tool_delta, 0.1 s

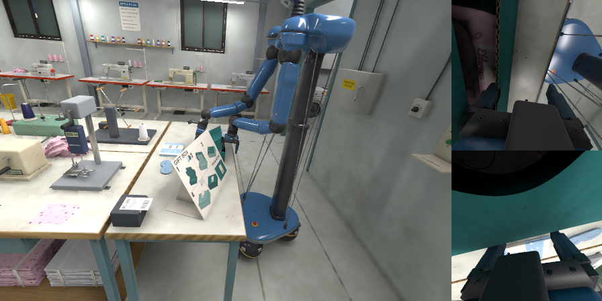R -172 619 1339, -30 94 -15, 10 -13 -99, 94. L 72 656 1333, -7 100 0, 100 7 5, 89. Base. Camera 1487, 3 44 90, 100 -7 0

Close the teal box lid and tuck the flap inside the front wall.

R500500501500500500500 L500491506505500501501 B500500500
